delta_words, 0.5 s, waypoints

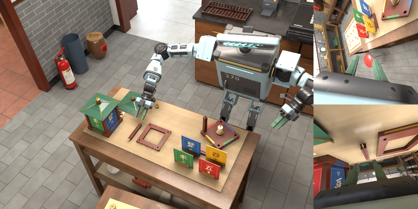R -249 1519 1360, -38 64 -67, 87 0 -49, 40. L 497 1258 1008, -65 71 -29, 65 71 28, 40. Base. Camera 1609, -6 72 69, 100 9 0

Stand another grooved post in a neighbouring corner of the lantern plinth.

R left 22 down 58 near 44 tipaway 0 L right 0 B500500500
